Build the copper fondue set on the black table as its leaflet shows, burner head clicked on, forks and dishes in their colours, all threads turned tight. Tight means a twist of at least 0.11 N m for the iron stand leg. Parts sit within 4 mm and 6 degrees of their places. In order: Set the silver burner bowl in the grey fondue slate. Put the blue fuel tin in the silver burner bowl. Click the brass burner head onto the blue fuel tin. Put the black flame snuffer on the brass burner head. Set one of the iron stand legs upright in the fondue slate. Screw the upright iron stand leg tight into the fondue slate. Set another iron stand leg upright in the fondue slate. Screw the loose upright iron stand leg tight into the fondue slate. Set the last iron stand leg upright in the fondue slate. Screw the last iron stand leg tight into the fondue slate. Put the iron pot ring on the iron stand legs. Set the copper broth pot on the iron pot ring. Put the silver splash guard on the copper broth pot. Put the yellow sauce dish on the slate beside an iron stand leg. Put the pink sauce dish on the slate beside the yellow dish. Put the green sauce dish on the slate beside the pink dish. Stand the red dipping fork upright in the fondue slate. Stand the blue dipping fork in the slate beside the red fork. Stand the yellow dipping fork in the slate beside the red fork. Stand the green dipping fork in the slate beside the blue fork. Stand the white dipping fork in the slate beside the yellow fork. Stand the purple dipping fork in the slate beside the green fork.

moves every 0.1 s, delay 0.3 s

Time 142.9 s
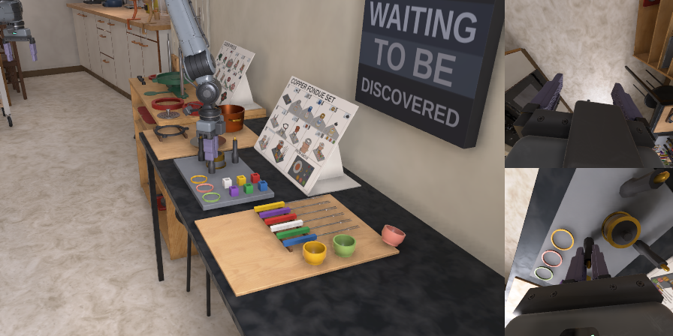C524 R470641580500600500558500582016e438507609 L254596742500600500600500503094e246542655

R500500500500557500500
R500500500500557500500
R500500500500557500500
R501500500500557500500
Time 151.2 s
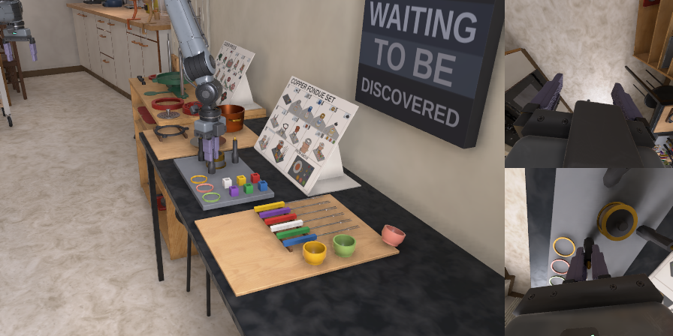C524 R470641580500600500578500562015e438507607 L254596742500600500600500503094e245542655

R500500500500557500500
R500500500500558500500
R500500500500558500500
R500500500500557500500
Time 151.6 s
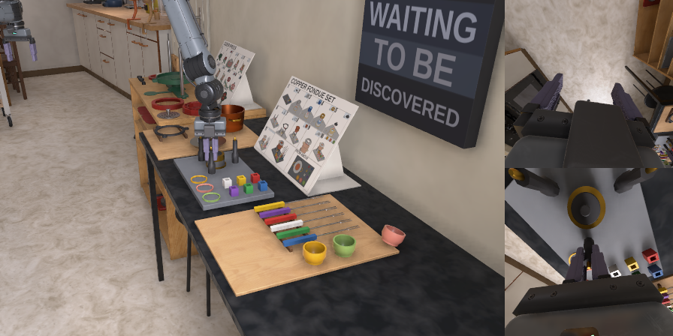C524 R470641580500600500598500479015e437506604 L254596742500600500600500503094e245542655

R500500500500557500500
R500500500500558500500
R500500500500557500500
R500500500500557500500
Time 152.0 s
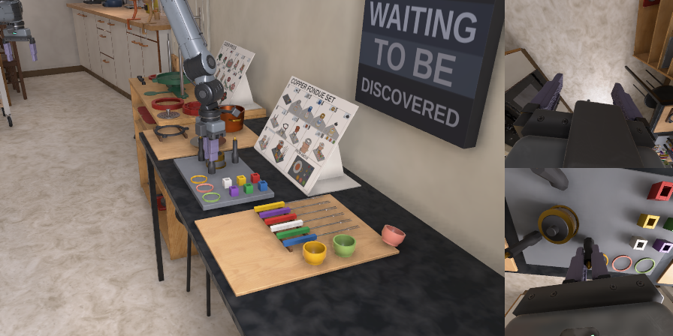C524 R470641580500600500546500411015e435506602 L254596742500600500600500503094e245542655

R500500500500557500500
R500500500500558500500
R500500500500558500500
R500500499500557500500
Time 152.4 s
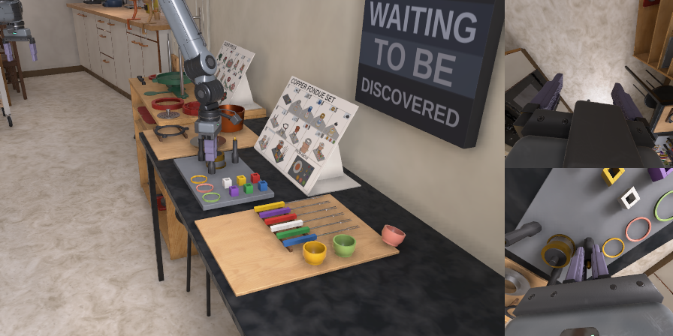C524 R470641580500600500461500408015e434506599 L254596742500600500600500503094e245542655

R500500499500557500500e497501498
R500500499500558500500
R500500500500558500500
R500500500500557500500
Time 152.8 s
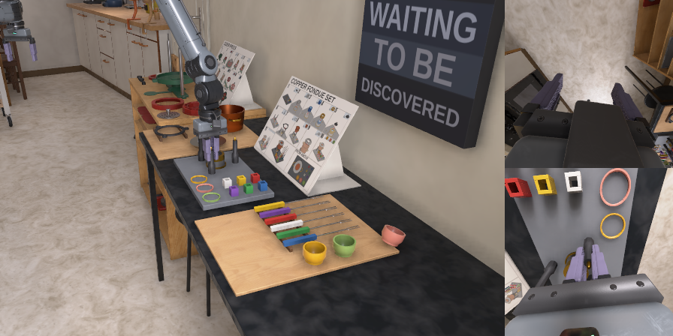C524 R470641580500600500404500472015e432506597 L254596742500600500600500503094e245542655

R500500499500557500500
R500500499500557500500
R500500500500557500500
R500500500500558500500
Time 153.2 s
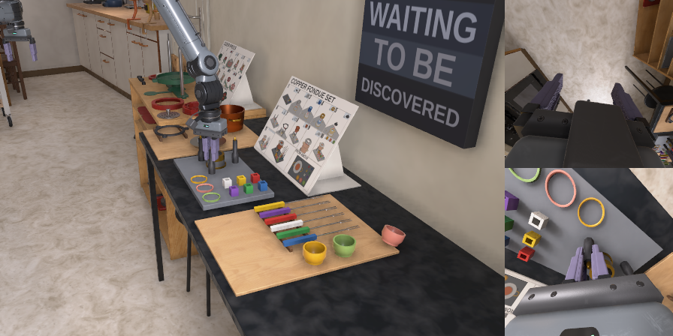C524 R470641580500600500418500557015e429508595 L254596742500600500600500503094e246542655

R500500500500558500500
R500500500500557500500
R500500500500557500500
R500500500500557500500
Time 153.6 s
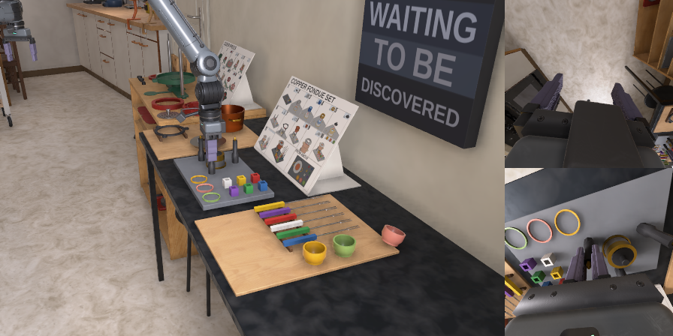C524 R470641580500600500492500600015e425511593 L254596742500600500600500503094e246542655

R500500500500557500500e493510500
R500500500500557500500
R500500500500544500500
R500500500500521500500
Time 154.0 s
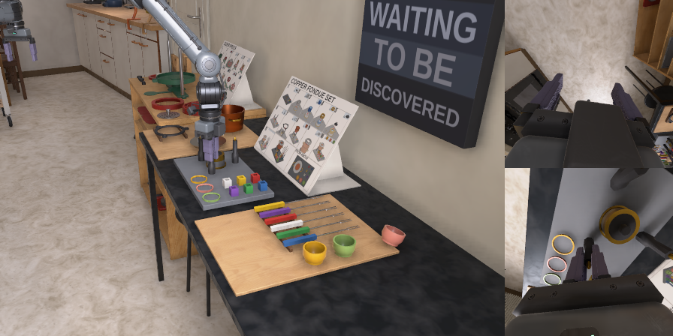C524 R470641580500600500572500570015e421516592 L254596742500600500600500503094e245542655

hold
hold
hold
hold
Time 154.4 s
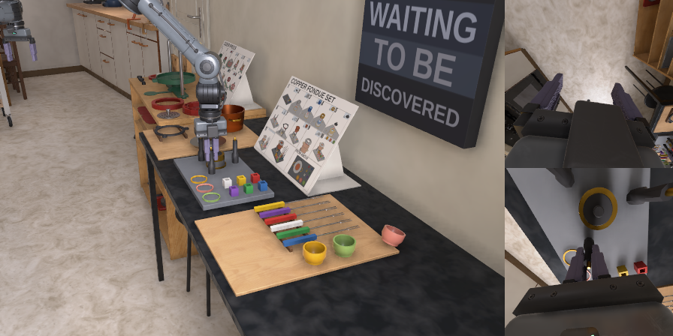C524 R470641580500600500597500525015e420519593 L254596742500600500600500503094e245542655

R500500500500499500510
R500500500500499500509
R500500500500500500500
hold
hold
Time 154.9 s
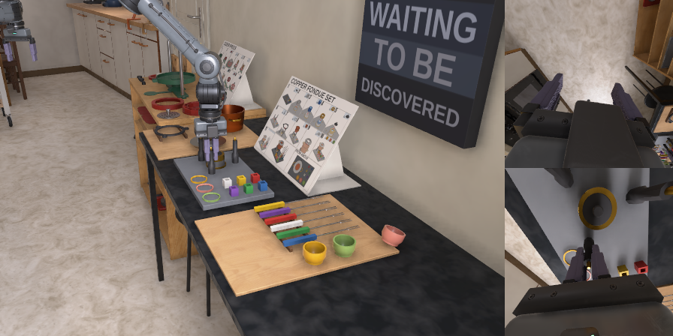C524 R470641580500600500597500525015e420518593 L254596742500600500600500503094e245542655

hold
R500500500500487500500
R500500500500463500500
R500500500500447500500
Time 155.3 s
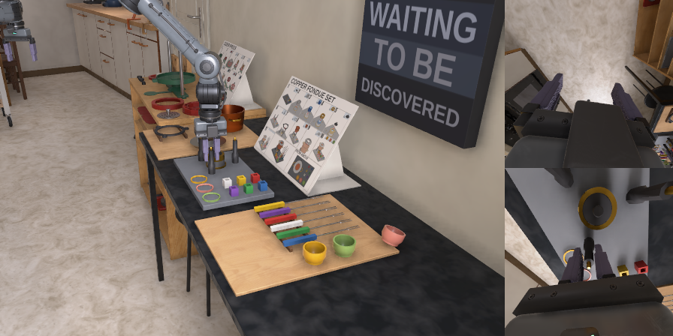C524 R470641580500600500597500525024e420519593 L254596742500600500600500503094e245542655

R500500500500443500500
R500500500500443500500
R500500501500443500500
R500500500500443500500
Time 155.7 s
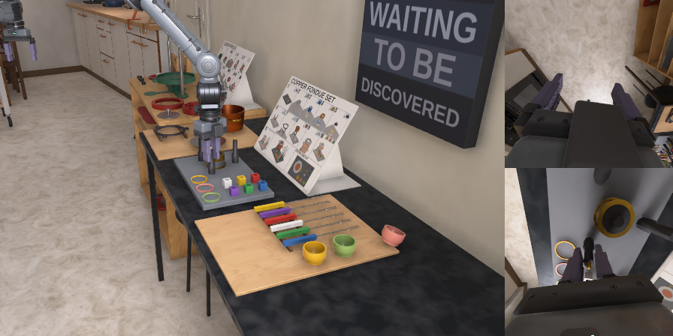C524 R470641580500600500557500582024e422515592 L254596742500600500600500503094e245542655

R500500500500443500500
R500500500500443500500
R500500500500443500500
R500500500500443500500
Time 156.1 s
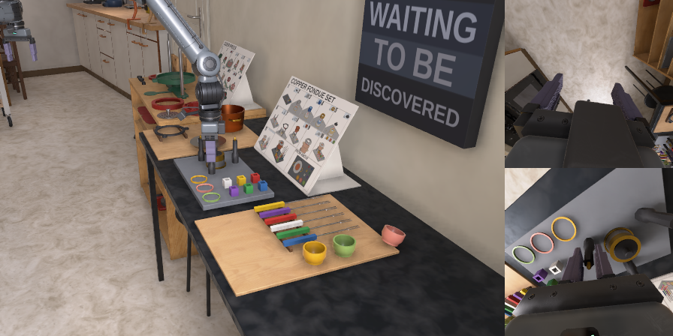C524 R470642580500600500473500596024e426511593 L254596742500600500600500503094e245542655

R501500500500443500500
R500500500500443500500
R500500500500443500500
R500500500500443500500
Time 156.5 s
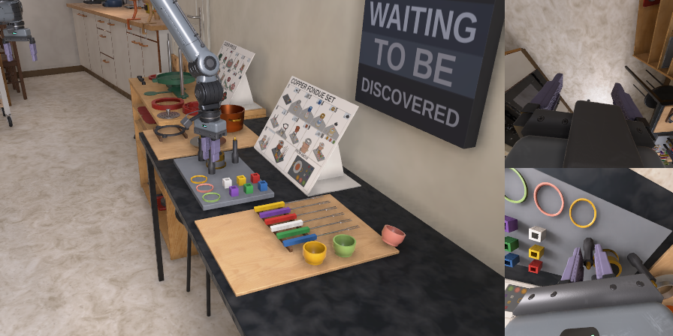C524 R470642580500600500409500541024e429508595 L254596742500600500600500503094e245542655

R500500500500443500500
R500500500500443499500
R500500500500442499500
R500500500500442500500
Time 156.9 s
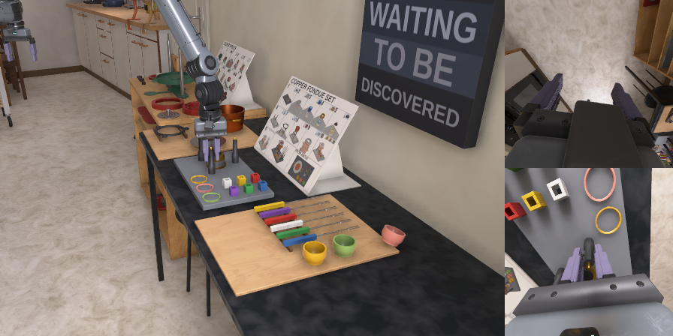C524 R470642580500600500410500455024e432507597 L254596742500600500600500503094e245542655

R500500501500443500500
R500500500500443500500
R500500500500443500500
R500500500500443500500
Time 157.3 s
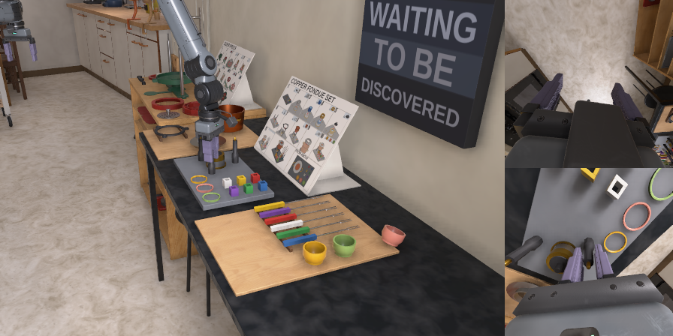C524 R470642580500600500478500402024e434506600 L254596742500600500600500503094e245542655

R500500500500442500500
R500500500500442500500
R500500500500443500500
R500500500500443500500
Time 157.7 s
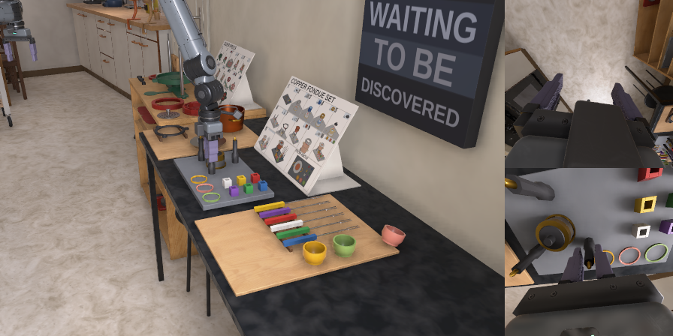C524 R470642580500600500561500421024e435506602 L254596742500600500600500503094e245542655

R500500500500443500500
R500500500500443500500
R500500500500442500500
R500500500500442500500e503504510
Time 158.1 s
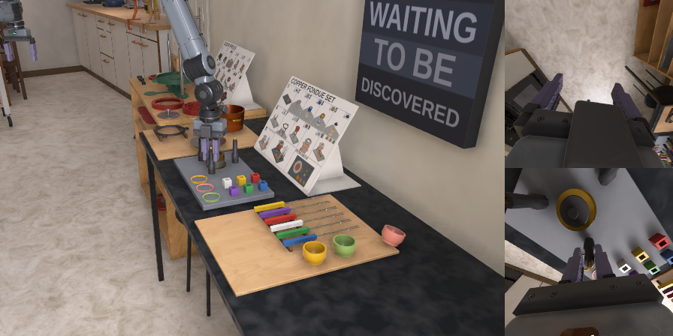C524 R470642580500600500600500497024e437506605 L254596742500600500600500503094e245542655

R500500500500443500500
R501500501500456500484
R500500499500480501500
R499500499500495501500
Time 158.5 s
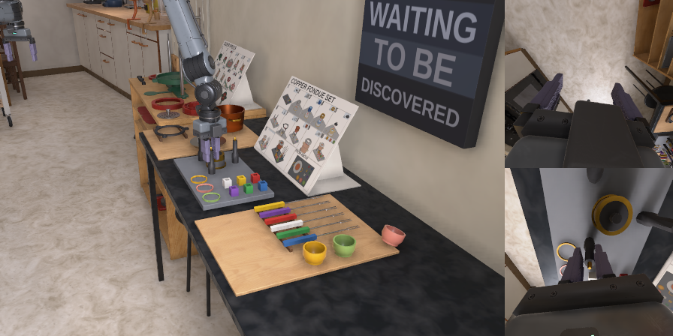C524 R470642580500600500565500576024e438508608 L254596742500600500600500503094e245542655

R499500500
hold
hold
R500500500500514500500
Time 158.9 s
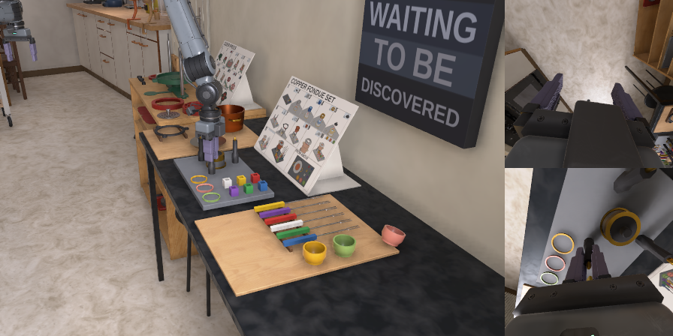C524 R470642580500600500550500587016e438508609 L254596742500600500600500503094e245542655

R500500500500538500500
R500500500500553500500
R500500500500557500500
R500500500500558500500
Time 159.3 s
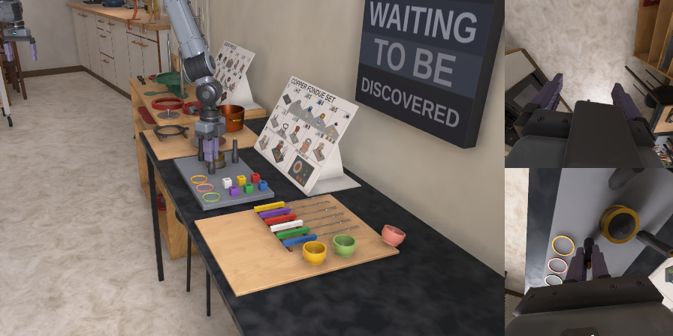C524 R470642580499600500571500570016e437508608 L254596742500600500600500503094e245542655

R500500500500558500500
R500500500500558500500
R500500500500558500500
R500500500500558500500
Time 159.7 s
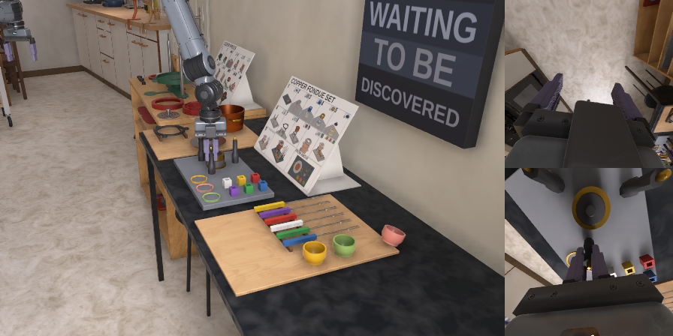C524 R470642580500600500599500489016e436507605 L254596742500600500600500503094e245542655

R500500500500557500500
R500500500500558500500
R500500500500558500500
R500500500500558500500
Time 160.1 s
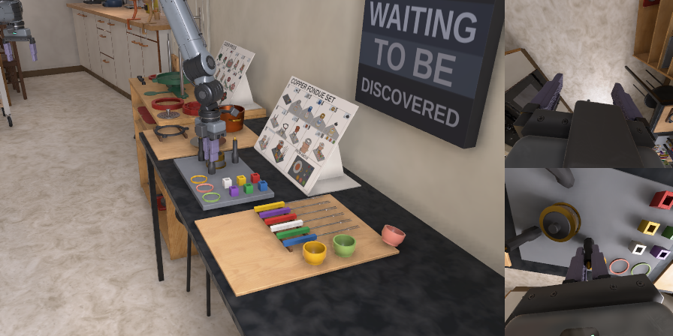C524 R470642580500600500554500416016e435506602 L254596742500600500600500503094e245542655

R500500500500558500500
R500500500500558500500
R500500500500557500500
R500500500500558500500
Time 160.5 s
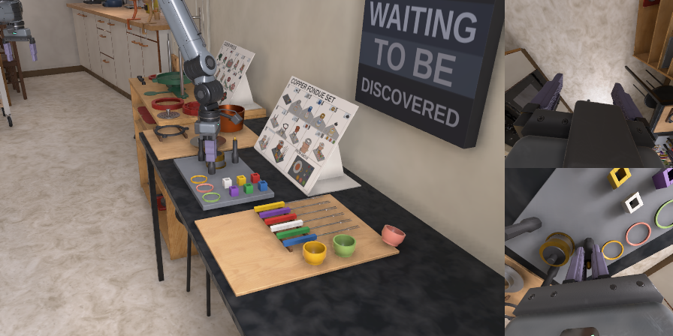C524 R470642580500600500468500405016e434506599 L254596742500600500600500503094e245542655

R500500500500558500500
R500500500500558500500
R500500500500558500500e496502496
R500500500500557500500
